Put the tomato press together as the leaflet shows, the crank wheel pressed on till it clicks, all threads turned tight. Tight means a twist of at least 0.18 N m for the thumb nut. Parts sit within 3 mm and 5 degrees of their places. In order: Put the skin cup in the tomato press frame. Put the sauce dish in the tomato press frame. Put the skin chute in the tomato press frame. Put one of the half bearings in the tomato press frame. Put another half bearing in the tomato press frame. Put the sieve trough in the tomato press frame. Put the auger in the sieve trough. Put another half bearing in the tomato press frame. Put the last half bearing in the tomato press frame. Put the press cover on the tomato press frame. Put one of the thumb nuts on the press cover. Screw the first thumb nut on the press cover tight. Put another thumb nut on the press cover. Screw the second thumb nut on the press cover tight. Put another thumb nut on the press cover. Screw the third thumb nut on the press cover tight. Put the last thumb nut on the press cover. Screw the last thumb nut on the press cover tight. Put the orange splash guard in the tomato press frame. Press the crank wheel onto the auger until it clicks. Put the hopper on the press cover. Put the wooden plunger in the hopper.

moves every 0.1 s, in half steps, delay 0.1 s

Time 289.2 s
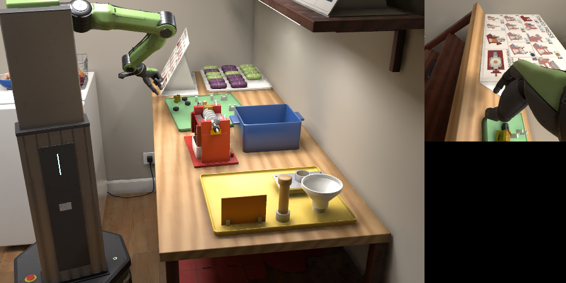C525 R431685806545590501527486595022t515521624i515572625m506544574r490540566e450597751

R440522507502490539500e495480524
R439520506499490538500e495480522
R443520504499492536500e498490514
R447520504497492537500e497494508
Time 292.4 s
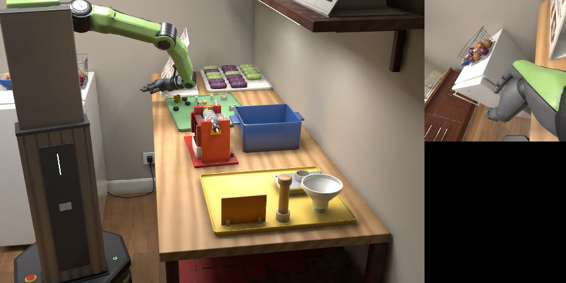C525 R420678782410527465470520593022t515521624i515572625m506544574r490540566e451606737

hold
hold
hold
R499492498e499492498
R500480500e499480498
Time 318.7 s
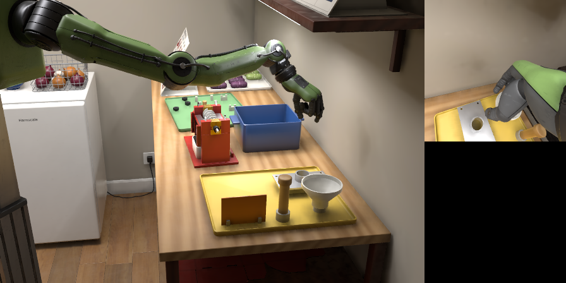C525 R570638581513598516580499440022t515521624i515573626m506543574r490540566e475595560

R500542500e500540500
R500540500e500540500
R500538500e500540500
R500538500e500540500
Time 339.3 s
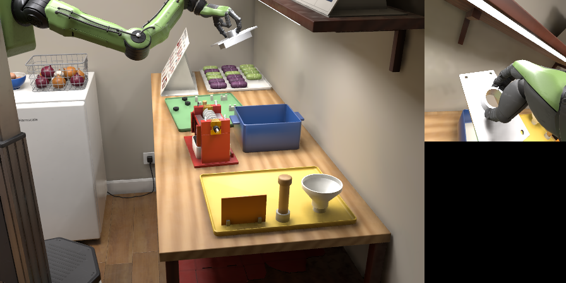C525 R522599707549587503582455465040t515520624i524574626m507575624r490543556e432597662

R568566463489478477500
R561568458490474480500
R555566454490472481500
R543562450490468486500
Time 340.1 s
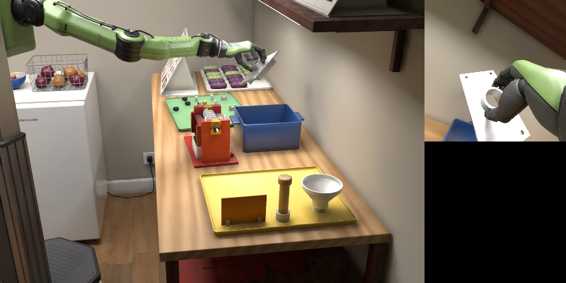C525 R541627687561577518577437510040t516520624i524574626m507575624r490543556e430593642

R491536448492464506500
R484530448491466507500
R477526450490468509500
R470522451492468512500
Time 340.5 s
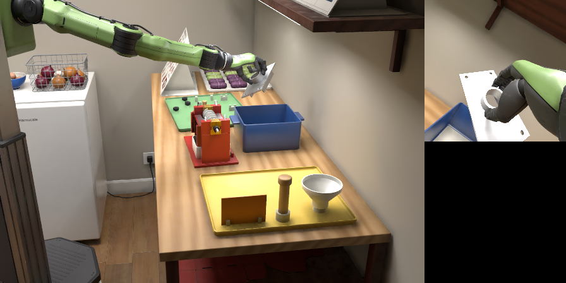C525 R539634677552582526576442530040t516520624i524574626m507575624r490543556e429587636

R466516452492468516500
R462514453491470518500
R459506454491470520500
R454500456490472522500
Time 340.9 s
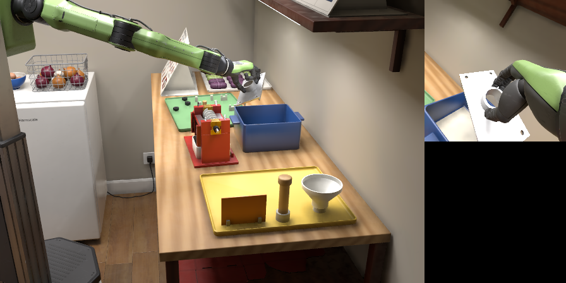C525 R529637666532590531573456553040t516520624i524574626m507575624r490543556e429582634

R451496457492474523500
R449492459491476525500
R446490460491476526500
R446486462491478526500
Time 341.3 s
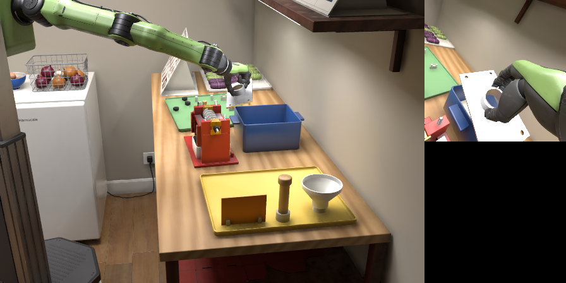C525 R519637659513595529569471566040t516520624i524574626m507575624r490543556e430578634

R445482464490480528500
R442476465489480530500
R442474467489480530500
R440472471487482530500e507488511
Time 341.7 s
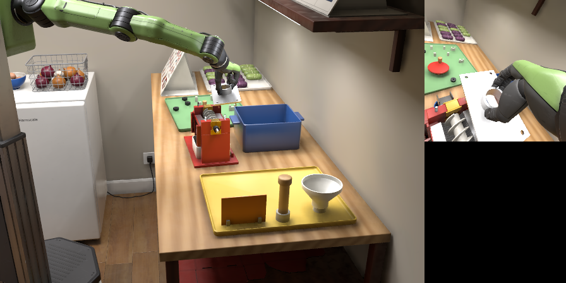C525 R507633651489597522563490577040t516520624i524574626m507575624r490543556e431575636

R444476474487486530500e504486508
R459504483491492518500
R475536491495498507500
R491532497497500501500
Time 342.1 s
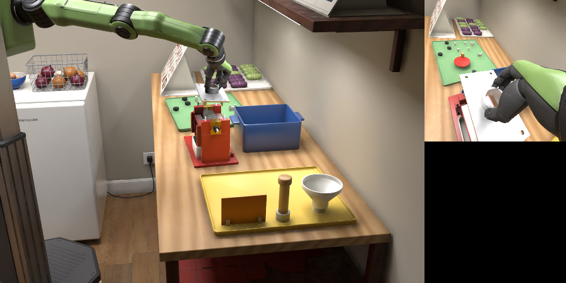C525 R498635647474596515558503581040t516520624i524574626m507575624r490543556e431574636

hold
Rt502528492
hold
R497496501
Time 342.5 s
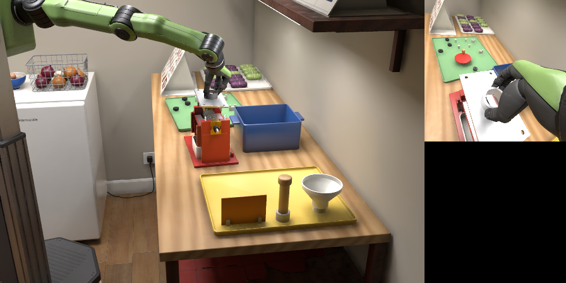C525 R498636646474596514558504581040t515520624i524574626m507575624r490543556e431574636

hold
hold
R499498502
Rt504527493m500492498
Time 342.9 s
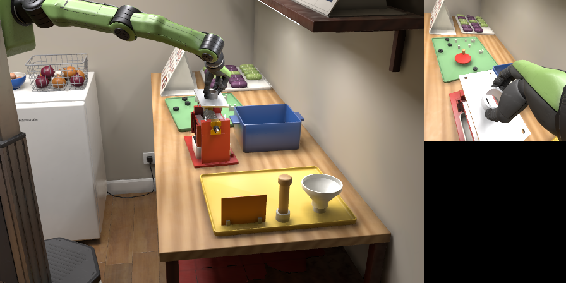C525 R498637646474596514558504581040t514520624i524574626m507575624r490543556e431574636

hold
hold
R498512499499498496500
R499526497498496493500
R497532497498498493500
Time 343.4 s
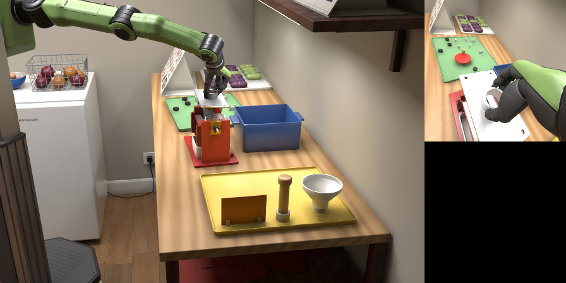C525 R498639646476596514557503582040t514520624i523574626m506575624r490543556e431575635

R498528499499500496500
R497516501
R499504502t505528492
R500498500
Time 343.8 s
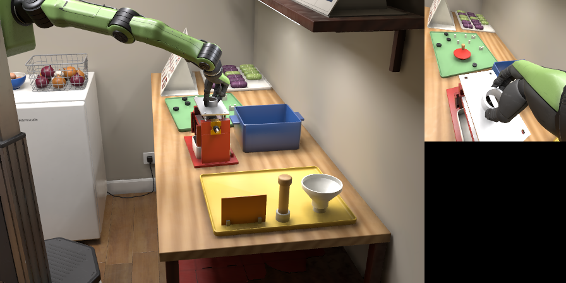C525 R498644646479597513557502582040t514520624i523574626m506575624r490543556e430576634

hold
hold
hold
hold
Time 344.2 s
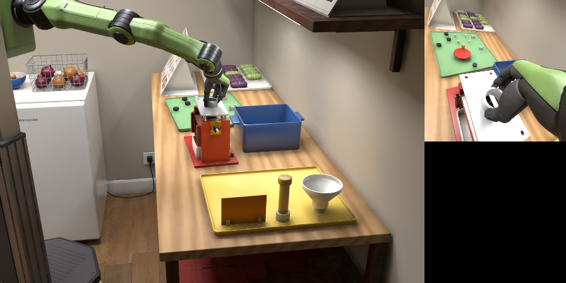C525 R498644646478597513557502582040t515520624i523574626m506575624r490543556e430577634

R500496500499498497500
R500498500498496495500
R500500500
R500502500
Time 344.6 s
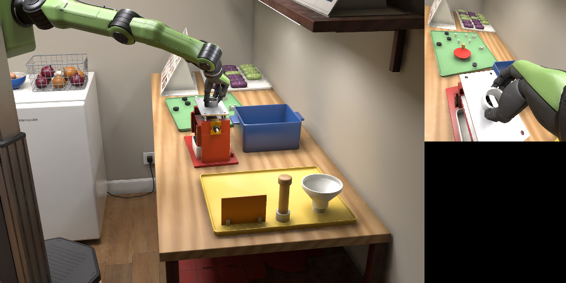C525 R498644646480597512556501583040t516520624i523574626m506575624r490543556e430577634

R498502499501500498500
R498502499
R497504501501500498500
R497504501
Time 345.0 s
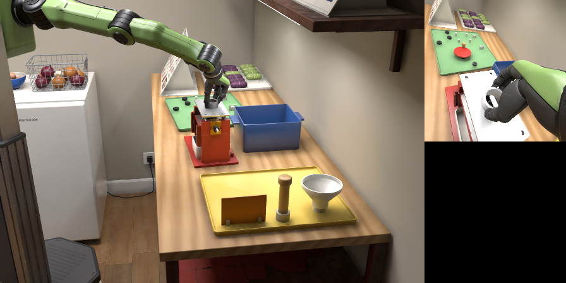C525 R498645646481597512555501583040t516520624i523574626m506575624r490543556e430577633

hold
hold
hold
R498504499499500497500
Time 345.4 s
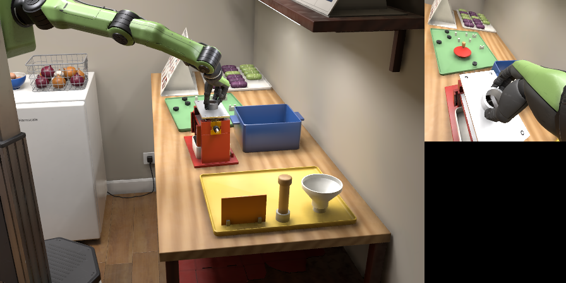C525 R498646646481597512555500583040t516520624i523574626m506575624r490543556e430577633

R498512499
R498514499499500497500
R498510499499500497500
R497504501501500498500t502528492
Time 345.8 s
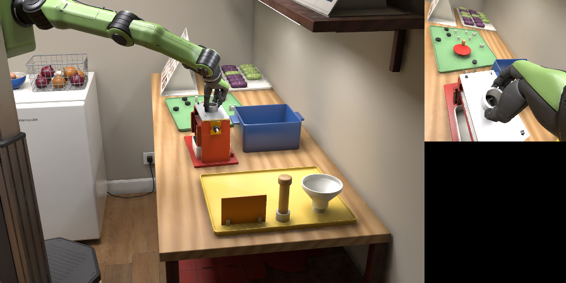C525 R498649646483598511555500583040t516520624i523574626m506575624r490543556e429578633

hold
hold
hold
R500500500t502521495i498484496m500495499
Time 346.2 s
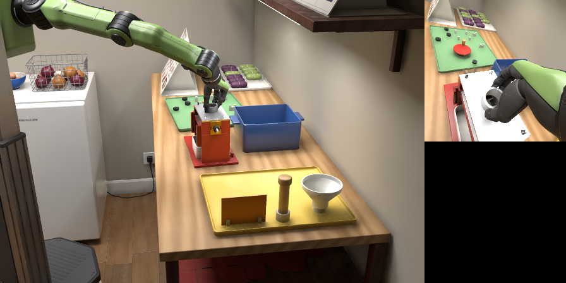C525 R498649646483598512555499583041t515519624i523575626m506575624r490543556e429578632

Rt501507499i499495499m500498500
Rt500499500i500501500m500501500
Rt500498500i500502500m500502500
Rt500497500i500503500m500503500
Rt500496500i500504500m500504500
Rt500490500i500509500m500509501r500498504
Rt500493500i500507500m500507501r500499505
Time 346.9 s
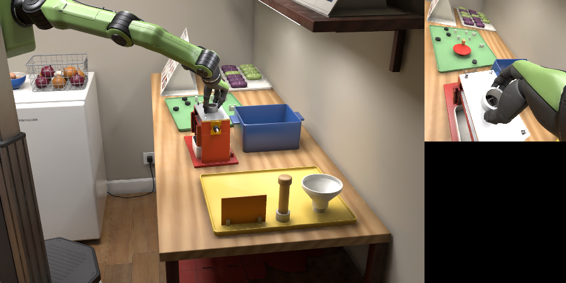C525 R498649646483598512555499583052t515513624i524580626m506581624r490542556e429578632

Rm500503501r500500507
Rm500501501r500499506
Rr500499505
hold
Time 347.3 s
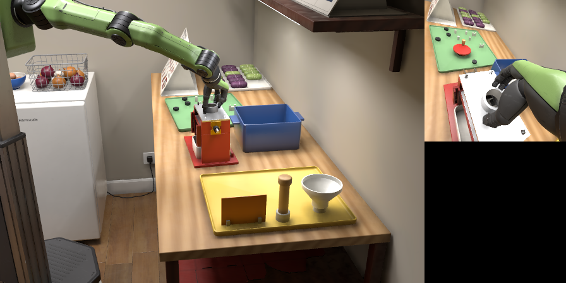C525 R498649646484598512555499583061t515509624i524585626m506584625r490541565e429578632

Rm500501500
R500492500499498502500t500501500r500500501
R500480500501498503500
R500468500502498505500
R499464502502498505500
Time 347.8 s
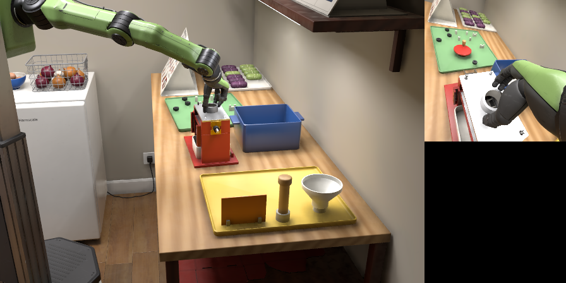C525 R498647646482598512555500584061t515509624i524585626m506585625r490541566e430577633

R499474502
hold
hold
hold
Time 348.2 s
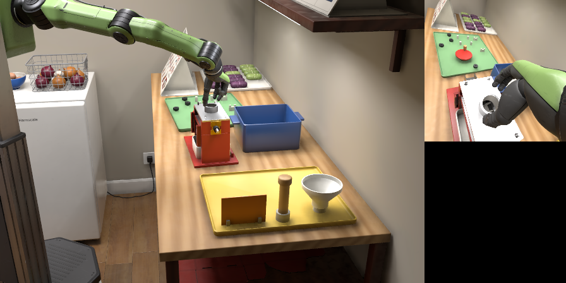C525 R498642646480597513554500584061t515509624i524585626m506585625r490541566e430577634

R509494512501504498500t500505500i500496500m500495500
R520486526503508497500
R532478543506514496500t500505500i500496500m500495500
R538474549508518496500t500504500i500496500m500495500
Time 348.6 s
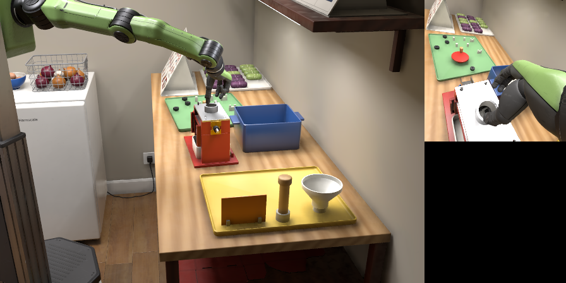C525 R503639652483597517560496580051t515514624i524581626m506580625r490541566e431575636

R544468556510520495500t500501500i500499500m500499500
R547462559513522494500t501508499i500496499m500496499r500500499
R548456562515524495500t500502500i500497500m500499500r500499500
R545462558515524495500t500508499i500495499m500495499r500500499
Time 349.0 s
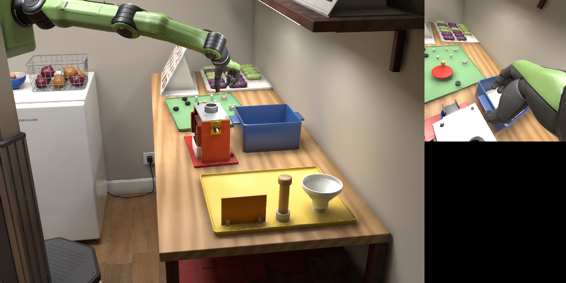C525 R512632664489596526570489570043t515519624i524577625m506576625r490540565e433572639

R529498538509518493500t500498500i500499500m500500501r500500501
R513534517503512492500t500498500
R503534503500506494500
Rm500501500
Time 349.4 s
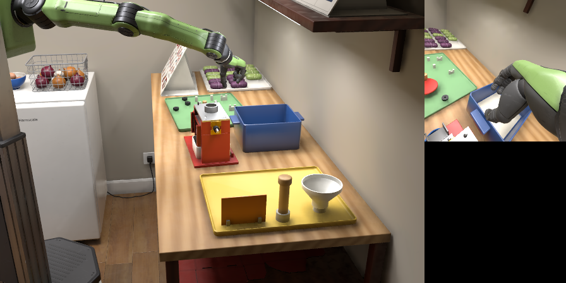C525 R516635669496595531576483562043t515518624i524576625m506576626r490540566e432572638

hold
hold
B500500499
B504500489
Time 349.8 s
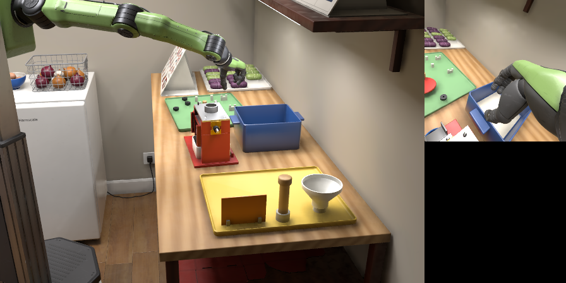C525 R516635669497595531576482562044t515518624i524576625m506577625r490540566e432573638

R500500500 B511500472
R501502498 B518499453
R501502498 B523499441
B525499437
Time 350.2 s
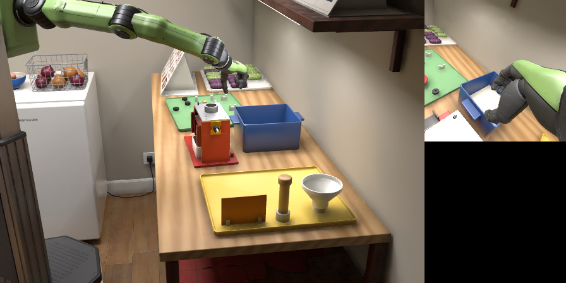C525 R518635646501595531584482551044t515518624i524576625m506577625r490540566e431573629

B523499442
B518499452
B512500469
R498498502
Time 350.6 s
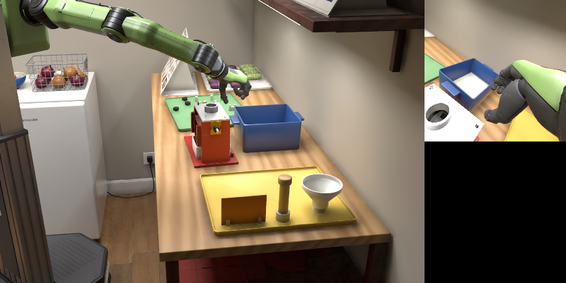C525 R516635626505595530590482540044t515518624i524576625m506577625r490540566e427573619

R500498506
hold
hold
hold
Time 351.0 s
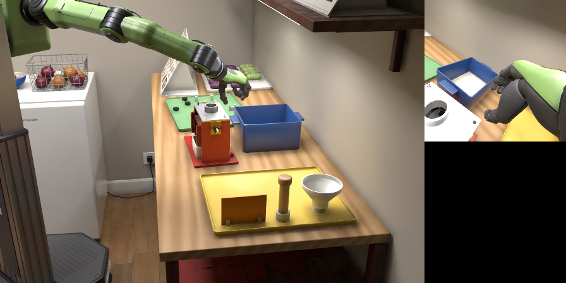C525 R516635628505595530590482541044t515518624i524576625m506577625r490540566e427573619

hold
R502466500502496502500
R502438496504494504500
R513440491504500494500
